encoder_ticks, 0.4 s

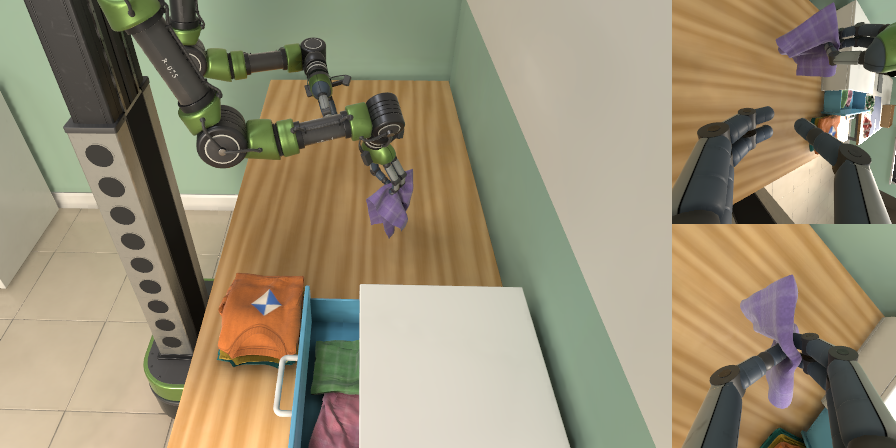R joints -12 13 85 29 -101 56, 565 -76 969, 35 -1 -94, 67 -70 25, 0, tips 0 -4 141, 12 8 145, -12 9 145. L joints 15 -15 106 81 -95 74, 414 103 1021, 29 -62 -73, -7 -78 63, 22, tips 0 20 146, 12 -19 147, -12 -19 146. Torso joints 803. Base. Camera 470 -1089 1765, -3 74 -67, 100 3 -1
1911,2192,3018,2374,903,2690,0,0,-4,141,12,8,145,-12,9,145,2224,1876,3254,2970,966,2891,22,0,20,146,12,-19,147,-12,-19,146,803,0,0,2048

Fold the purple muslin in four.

1886,2212,2991,2270,848,2514,0,0,8,134,12,-5,139,-12,-5,139,2224,1876,3254,2970,966,2891,23,0,21,146,12,-19,147,-12,-20,146,803,0,0,2048
